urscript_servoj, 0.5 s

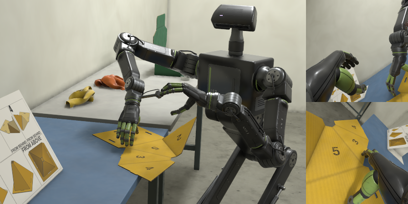R joints 115 40 -129 107 -104 30 -137, 514 -122 14, 1 3 -100, 83 56 2, 96, tips 15 -32 109, 21 128 109, 4 130 108, -13 131 104, -31 125 83. L joints 35 19 -9 112 79 -54 -31, 521 55 201, 48 -70 -53, -22 49 -85, 61, tips 15 -9 124, 21 -85 126, 4 -85 125, -12 -86 122, -27 -88 109. Torso joints 280. Base. Camera 1871 1182 659, -72 -64 -25, -67 74 3
servoj([2.0093, 0.6974, -2.2589, 1.8723, -1.8197, 0.5297, -2.3876]) # right
rq_move(0) # right
set_thumb([0.015, -0.032, 0.109]) # right
set_index([0.021, 0.128, 0.109]) # right
set_middle([0.004, 0.130, 0.108]) # right
set_ring([-0.013, 0.131, 0.104]) # right
set_little([-0.031, 0.125, 0.083]) # right
servoj([0.6107, 0.3349, -0.1565, 1.9464, 1.3758, -0.9432, -0.5478]) # left
rq_move(92) # left
set_thumb([0.015, -0.009, 0.124]) # left
set_index([0.021, -0.085, 0.126]) # left
set_middle([0.004, -0.085, 0.125]) # left
set_ring([-0.012, -0.086, 0.122]) # left
set_little([-0.027, -0.088, 0.109]) # left
set_torso([0.280])
set_base([0.000, 0.000, 0.0000])

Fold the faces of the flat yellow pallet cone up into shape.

servoj([1.8812, 0.7897, -2.1656, 2.0431, -2.0862, 0.5989, -2.2905]) # right
set_thumb([0.015, -0.036, 0.107]) # right
set_index([0.021, 0.130, 0.107]) # right
set_ring([-0.013, 0.130, 0.104]) # right
set_little([-0.030, 0.125, 0.083]) # right
servoj([0.6083, 0.3636, -0.0680, 1.6716, 1.4941, -0.8817, -1.0204]) # left
rq_move(90) # left
set_thumb([0.015, -0.008, 0.124]) # left
set_index([0.021, -0.085, 0.125]) # left
set_middle([0.004, -0.086, 0.125]) # left
